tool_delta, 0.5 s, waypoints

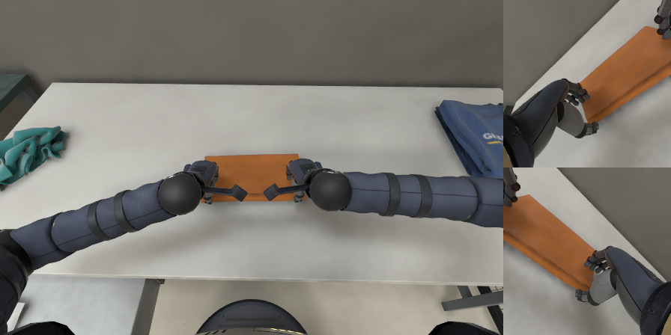R 114 551 334, -1 100 9, -10 -9 99, 52, tips 15 14 124, 21 80 125, 4 81 125, -12 81 122, -27 83 109. L -107 550 329, -1 100 9, -5 9 -99, 51, tips 15 -14 124, 21 -80 125, 4 -80 125, -13 -81 121, -28 -82 109. Base. Head 0 54. Camera 1409, 0 81 59, 100 0 0

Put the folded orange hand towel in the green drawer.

R502502535502500500501t500500500i500500500m500500500r500500500l500500500 L502498537497501500501t500500500i500500500m500500500r500500500l500500500 B500500500 E500499
